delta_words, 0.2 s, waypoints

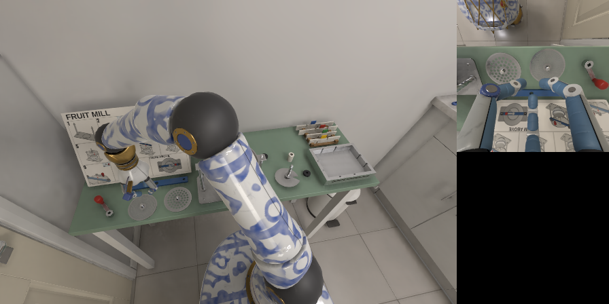R -285 610 344, 0 100 -1, -94 1 35, 26, tips 0 -21 147, 18 11 147, -18 11 147. Base. Head -11 50. Camera 1548, 0 77 64, 100 0 0

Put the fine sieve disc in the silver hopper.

R left 32 down 41 near 9 open 1t500500500i500500500m500500500 B500500500
